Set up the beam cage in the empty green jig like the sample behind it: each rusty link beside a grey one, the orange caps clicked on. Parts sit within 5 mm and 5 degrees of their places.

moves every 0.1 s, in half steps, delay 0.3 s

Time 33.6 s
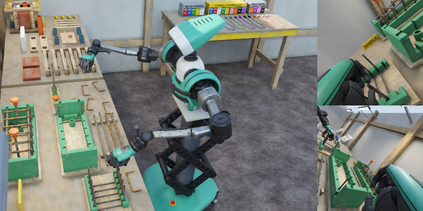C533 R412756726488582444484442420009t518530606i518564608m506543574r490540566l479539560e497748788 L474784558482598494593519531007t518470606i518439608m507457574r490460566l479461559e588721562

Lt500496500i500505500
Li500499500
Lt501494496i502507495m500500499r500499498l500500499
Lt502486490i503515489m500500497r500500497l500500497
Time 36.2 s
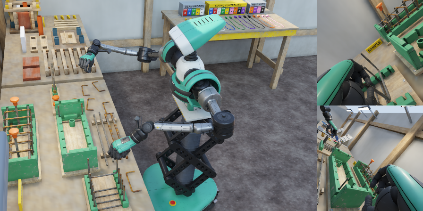C533 R411756726488582444484442420009t518530606i518564608m506543574r490540566l479539560e498748788 L474768558482598494593519531000t517464606i519446608m507457568r491460561l480464557e590719563

L455454574
L447480587e428508493
L445492594e419504498
L444496597501500502500e415502503
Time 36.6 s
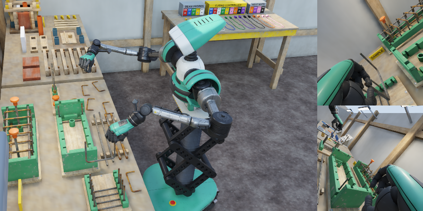C533 R412756726488582444484442420009t518530606i518564608m506543574r490540566l479539560e498748788 L470751566482598494593519531000t517464606i519446608m507457568r491460561l480464557e586719562

L444502599
L444500599
L446500598
L446498596e406502529
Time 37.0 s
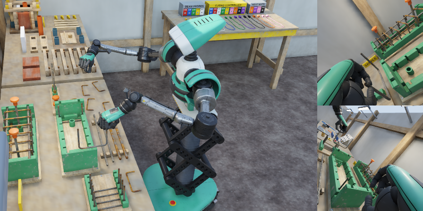C533 R412756726488582444484443420009t518530606i518564608m506543574r490540566l479539560e498748788 L458749585482598494593519531000t517464606i519446608m507457568r491460561l480464557e569720561

L446498596e405498538
L444498597e406498546
L444498599
L446498598
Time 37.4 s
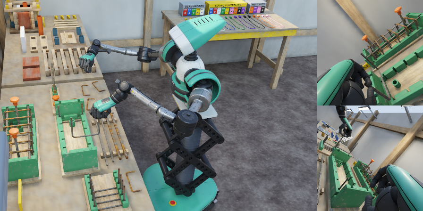C533 R411756726488582444484443420009t518530606i518564608m506543574r490540566l479539560e498748788 L446749605482598494593519532000t517464606i519446608m507457568r491460561l480464557e549722566

L448500596
L448502596e425494572
L448508596e429494579
L452520596e438502580
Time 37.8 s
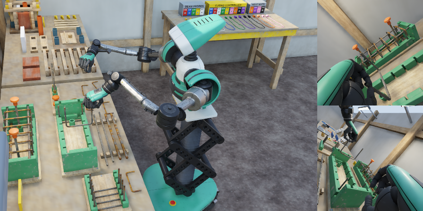C533 R411756726488582444484443420009t518530606i518564608m506543574r490540566l479539560e498748788 L434749626482598494593519532000t517464606i519446608m507457568r491460561l480464557e529722577

L459538592e450512576
L467554583
L474564572
L483564556
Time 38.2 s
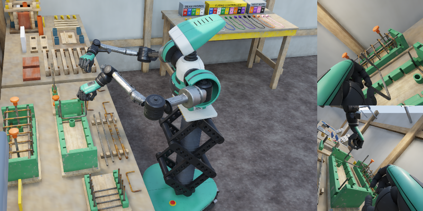C533 R411756726488582444484443420009t518530606i518564608m506543574r490540566l479539560e498748788 L423753646483598494593518532000t517464606i519446608m507457568r491460561l480464557e514721593

L490556539
L494544521
L498532507
L502516499
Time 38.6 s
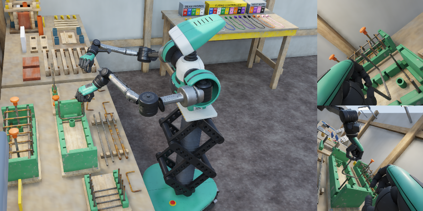C533 R411756726488582444484443420009t518530606i518564608m506543574r490540566l479539560e498748788 L417766660482598494593518532000t517464606i519446608m507457568r491460561l480464557e507726606

hold
hold
hold
L499504498502500499500
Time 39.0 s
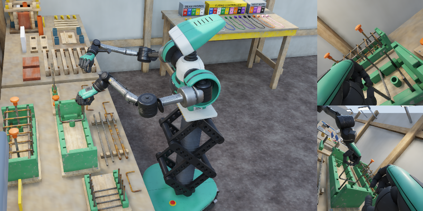C533 R411756726488582444484442420009t518530606i518564608m506543574r490540566l479539560e498748788 L417772662482598494593519532000t517464606i519446608m507457568r491460561l480464557e507730609

L499512496
L499516496503498501500e500502500
L500516500
L500520500
L503528501
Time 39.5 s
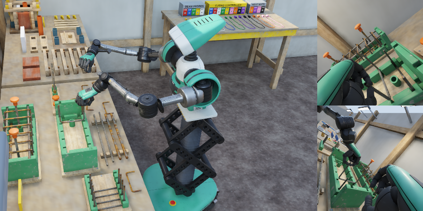C533 R411756726488582444484442420009t518530606i518564608m506543574r490540566l479539560e498748788 L417773661483598495593518532000t517464606i519446608m507457568r491460561l480464557e507731609

L500532500
L500534500
L500532500
L503524501500500500500
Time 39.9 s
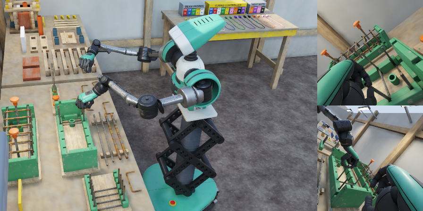C533 R411756726488582444484442420009t518530606i518564608m506543574r490540566l479539560e498748788 L416778661482598496593518533000t517464606i519446608m507457568r491460561l480464557e507732609

L503514501
L500504500
hold
hold
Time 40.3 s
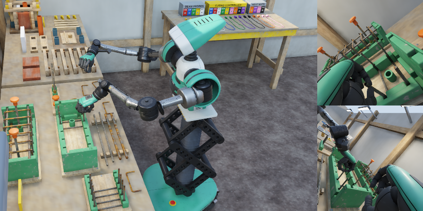C533 R411756726488582444484442420009t518530606i518564608m506543574r490540566l479539560e498748788 L416784661482598496593518533000t517464606i519446608m507457568r491460561l480464557e508736610

Lt503483490i504516489l500501500
Lt501494497i501506497l500501500
Lt500501500i500499500l500499500
Lt500501500l500499500
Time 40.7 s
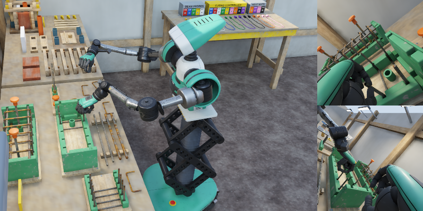C533 R411756726488582444484442420009t518530606i518564608m506543574r490540566l479539560e498748788 L416785661482598496593518533000t517464606i519446608m507457568r491460561l480464557e508736610

Lt500502500i500498500
Lt500503500i500498500l501500500
Lt500506500i499493499m500500501r500500501l501500501
Lt500510500i499488499m500500503r500500502l500499501
Lt500507501i499489500m500500505
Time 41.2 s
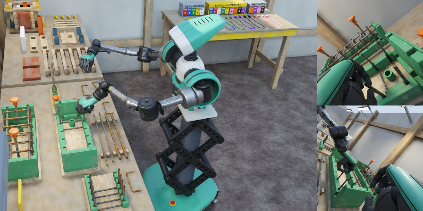C533 R411756726488582444484442420009t518530606i518564608m506543574r490540566l479539560e498748788 L416785661482598496593518533000t517466607i519445609m507457568r491460561l480464557e508736610

Lt500503500i499494500r500500502
Lm500500503r500500502l500499501
Lt500499499
L500494500r499500502
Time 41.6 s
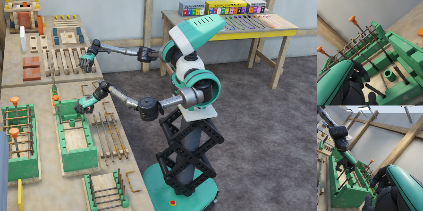C533 R411756726488582444484442420009t518530606i518564608m506543574r490540566l479539560e498748788 L416785661482598496593518533015t517475607i518434608m507457571r491460563l479463558e508736610

L500474500l500499501
L500452500e496474493
L503436497e497466491
L506436487
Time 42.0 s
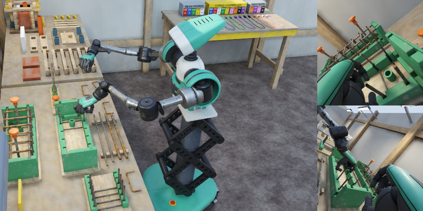C533 R411756726488582444484442420009t518530606i518564608m506543574r490540566l479539560e498748788 L416784661482598496593518533015t517475606i517432608m507457574r490460565l479462559e508736610

L518454465
L533480441
L542494418
L549498406499500498500e551496413
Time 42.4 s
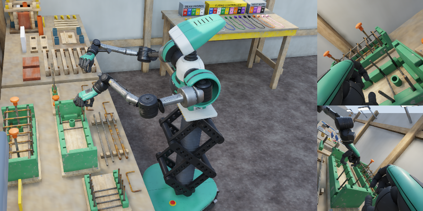C533 R411756727488582444484442420009t518530606i518564608m506543574r490540566l479539560e498748788 L417772660482598496593519533015t517475606i517432608m507457574r490460566l479461560e507730607

L551500401e560492415
L552500403e568494418
L552500403e572496425
L552502403e576498432
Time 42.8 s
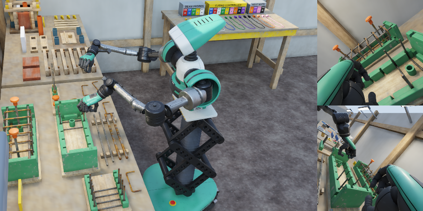C533 R411756726488582444484442420009t518530606i518564608m506543574r490540566l479539560e497748788 L428771640482598495593518533015t517475606i517432608m507457574r490460566l479461560e519729588

L550498403e584492436
L550498403e585488444
L552500403e587488452
L552500403498502501500
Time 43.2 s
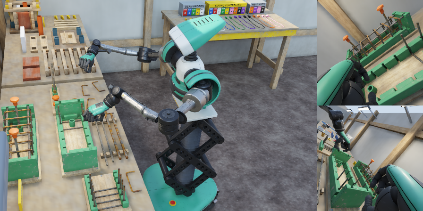C533 R411756726488582444484442420009t518530606i518564608m506543574r490540566l479539560e498748788 L439770619482598495593518533015t517475606i517432608m507457574r490460566l479461560e536728573

L552498403
L552500403
L550498403
L550498403
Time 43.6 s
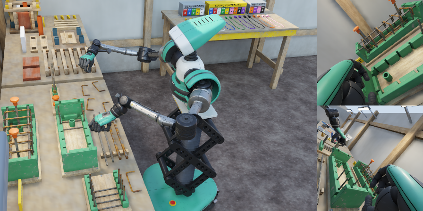C533 R411756726488582444484442420009t518530606i518564608m506543574r490540566l479539560e498748788 L449770602481598495593519531015t517475606i517432608m507457574r490460566l479461560e550726566

L552500403
L552500403
L552498403
L550498403
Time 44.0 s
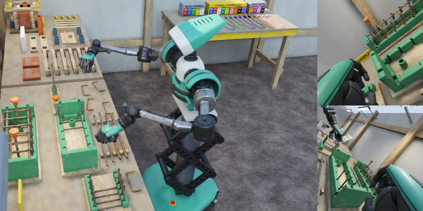C533 R412756726488582444484442420009t518530606i518564608m506543574r490540566l479539560e498748788 L460770581482598495593519531015t517475606i517432608m507457574r490460566l479461560e569724562

L549500406497500499500
L545502415
L535512435
L523526456
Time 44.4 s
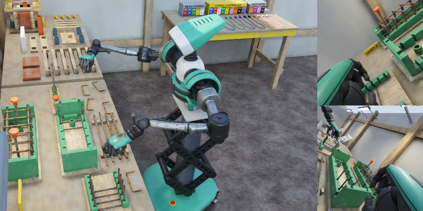C533 R412756726488582444484442420009t518530606i518564608m506543574r490540566l479539560e498748788 L471770561482598495593519531015t517475606i517432608m507457574r490460566l479461560e585721562

L510534480
L503532495
L500518500
hold
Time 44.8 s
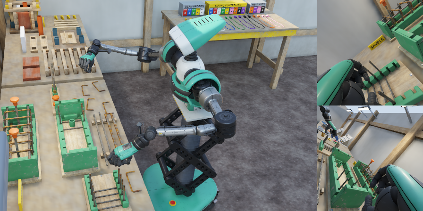C533 R412756726488582444484442420009t518530606i518564608m506543574r490540566l479539560e498748788 L477774549482598494593519531015t517475606i517432608m507457574r490460566l479461560e592719563

hold
L499512504t500497500i500503500
L500524506501498502500t501495500i501505500
L499530504i501505500
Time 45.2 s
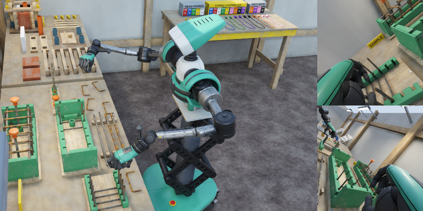C533 R411756726488582444484442420009t518530606i518564608m506543574r490540566l479539560e498748788 L477777549482598494593519531015t517475606i517432608m507457574r490460566l479461560e592719563

L501528502500500500500t500497500i500505500
L500524500i500505500
L500520500t500498500i501505500
Lt500497500i501505500
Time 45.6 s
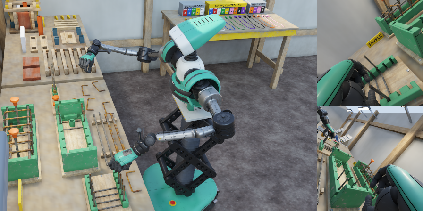C533 R411756726488582444484442420009t518530606i518564608m506543574r490540566l479539560e498748788 L477783549482598494593519532008t518470606i518437608m507457574r490460566l479461560e591720563

Lt500496500i500505500
Lt500496500i500505500
L500500500t500497500i501505500
Lt500501499i500501499
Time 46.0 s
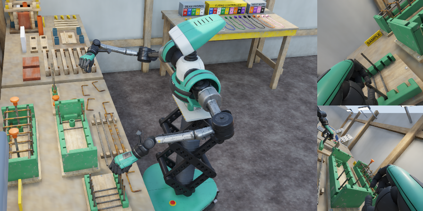C533 R412756726488582444484442420009t518530606i518564608m506543574r490540566l479539560e498748788 L477786549482598494593519532002t517467606i519443608m507457574r490460566l479461560e590720563

Lt501493495i502508494m500500499r500499499l500499499
Lt502484490i503515488m500500497r500500497l500500497
Lt503479487i504519486l501500497
Lm500500497r500500497l501500497
Lt503478486i504520485m500500497r500500497l501499497
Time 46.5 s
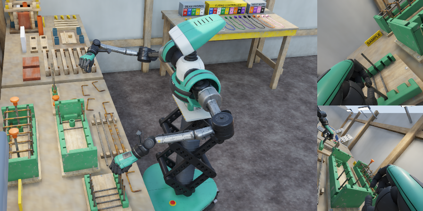C533 R412756726488582444484442420009t518530606i518564608m506543574r490540566l479539560e498748788 L477786549482598494593519532000t518466606i519446608m507457574r490460566l479461559e590720563

Ll502503501
hold
hold
hold
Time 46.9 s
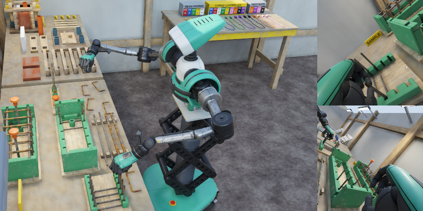C533 R412756726488582444484442420009t518530606i518564608m506543574r490540566l479539560e498748788 L477786549482598494593519532000t517464606i519446608m507457569r490460561l479460555e590720563

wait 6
L500480500
L500458500
L500440500
L500430500
L500412500
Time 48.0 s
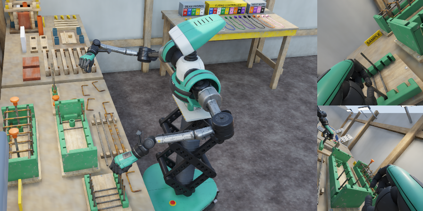C533 R411756726488582444484442420009t518530606i518564608m506543574r490540566l479539560e498748788 L477785549482598494593519532000t517464606i519446608m507457568r490460561l480464557e590720563

L497398503
L490396514
L480406530
L466432556
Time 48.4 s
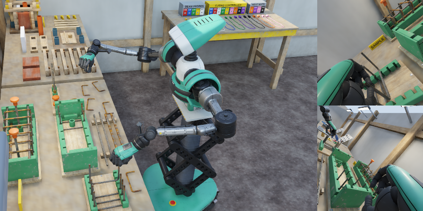C533 R412756726488582444484442420009t518530606i518564608m506543574r490540566l479539560e498748788 L477770549482598494593519532000t517464606i519446608m507457568r490460561l480464557e593718564

L452458577
L444482591
L441494596e424506494
L440498598e419502498
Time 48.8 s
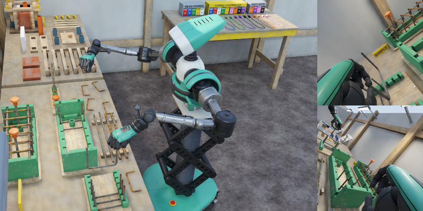C533 R412756726488582444484442420009t518530606i518564608m506543574r490540566l479539560e498748788 L473751555482598494593519531000t517464606i519446608m507457568r490460561l480464557e589718563

L440498598501500502500e413502504
L442502597e410508509
R500496500500500500500 L442498597e408504516
L442500597e406500523
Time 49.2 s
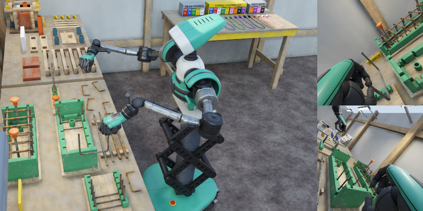C533 R411756726488582444484442420009t518530606i518564608m506543574r490540566l479539560e498748788 L461749575482598494593519531000t517464606i519446608m507457568r490460561l480464557e574719561

L443498599
L442498597
L442500597
L442502597
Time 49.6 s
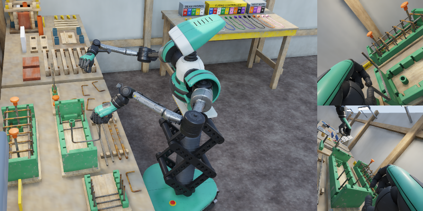C533 R412756726488582444484443420009t518530606i518564608m506543574r490540566l479539560e497748788 L448749595482598494593519532000t517464606i519446608m507457568r490460561l480464557e554720564

L444506597
L450520597e425502561
L457536592e434506562
L465554585e446516558
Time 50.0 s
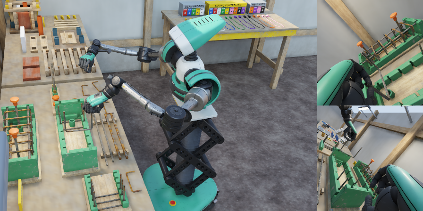C533 R412756726488582444484443420009t518530606i518564608m506543574r490540566l479539560e498748788 L435750615482598494593519532000t517464606i519446608m507457568r490460561l480464557e534721574

L473564577
L482564561
L489556542
L494544521
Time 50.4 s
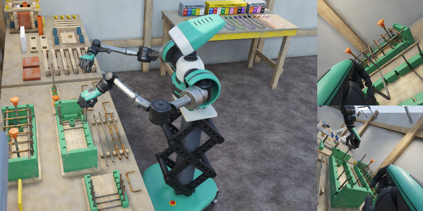C533 R412756726488582444484443420009t518530606i518564608m506543574r490540566l479539560e498748788 L425757635482598494593519532000t517464606i519446608m507457568r490460561l480464557e519723586

L500532506
L503516501
hold
hold
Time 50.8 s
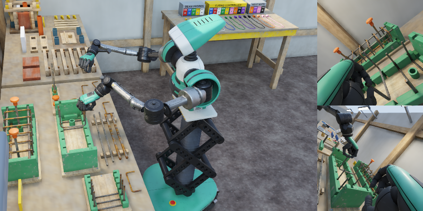C533 R411756726488582444484443420009t518530606i518564608m506543574r490540566l479539560e497748788 L422770644482598494593519532000t517464606i519446608m507457568r490460561l480464557e514729594

L500502500504498501500
L500506500506494500500
L500510500504494501500
L500512500503496501500
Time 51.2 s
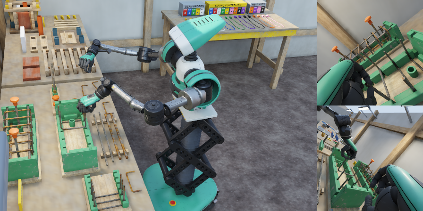C533 R412756726488582444484443420009t518530606i518564608m506543574r490540566l479539560e498748788 L422771644482598494593519532000t517464606i519446608m507457568r490460561l480464557e514730594

L500514500
L500516500
L500522500e499502503
L502528499
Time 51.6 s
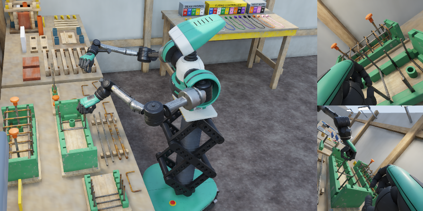C533 R412756726488582444484443420009t518530606i518564608m506543574r490540566l479539560e497748788 L422774645482598497592518536000t517464606i519446608m507457568r490460561l480464557e515732594

L502530499
L502534499
L500530500
L501522502
